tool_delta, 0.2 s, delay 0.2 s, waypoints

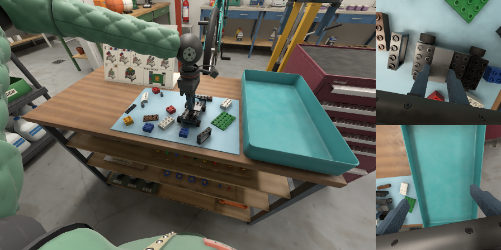R 377 119 556, 0 100 0, 99 0 -11, 110. L 14 359 466, 6 100 -2, -29 0 -96, 31. Camera 416, 0 72 69, 100 0 0

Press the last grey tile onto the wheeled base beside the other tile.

R500500500500500500500 L500500500500500500469
